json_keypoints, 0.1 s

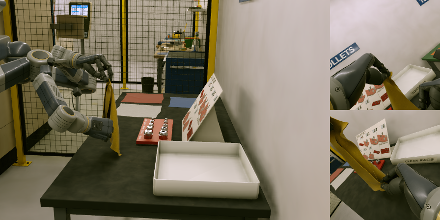R 481 19 131, -13 87 -48, 99 11 -7, 0, tips 15 41 124, 22 50 126, 5 48 126, -12 47 122, -28 49 110. L 489 41 317, 67 -24 -71, -67 23 -71, 0, tips 13 -46 122, 22 -43 123, 6 -54 126, -10 -43 56, -22 -42 51. Base. Camera 771 -1197 554, -5 96 -27, 100 6 2
{"right": {"points": [496.8, -84.9, 188.8, 471.2, 18.1, 131.9, 491.0, 20.3, 130.4], "thumb": [15.1, 41.5, 124.4], "index": [21.7, 50.5, 125.7], "middle": [5.0, 47.7, 125.7], "ring": [-12.3, 47.0, 121.8], "little": [-27.8, 49.3, 109.6]}, "left": {"points": [409.1, 69.1, 401.2, 482.5, 42.9, 309.5, 495.9, 38.2, 323.7], "thumb": [13.0, -45.9, 121.9], "index": [22.1, -43.2, 123.2], "middle": [6.0, -54.1, 126.3], "ring": [-10.0, -42.7, 55.7], "little": [-21.8, -41.9, 50.9]}, "base": [0.0, 0.0, 0.000]}

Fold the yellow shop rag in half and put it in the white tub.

{"right": {"points": [497.5, -94.9, 199.0, 476.5, 5.0, 135.2, 496.4, 6.8, 134.6], "thumb": [20.8, 80.0, 101.5], "index": [17.9, 27.1, 113.9], "middle": [4.9, 35.5, 118.5], "ring": [-12.3, 46.9, 121.8], "little": [-27.7, 49.2, 109.6]}, "left": {"points": [412.2, 68.7, 402.0, 485.6, 43.8, 309.9, 499.0, 39.1, 324.0], "thumb": [19.9, -76.8, 103.8], "index": [17.7, -30.2, 116.2], "middle": [4.3, -33.2, 113.3], "ring": [-10.1, -42.9, 55.4], "little": [-21.4, -41.9, 50.9]}, "base": [-0.2, 0.0, 0.000]}
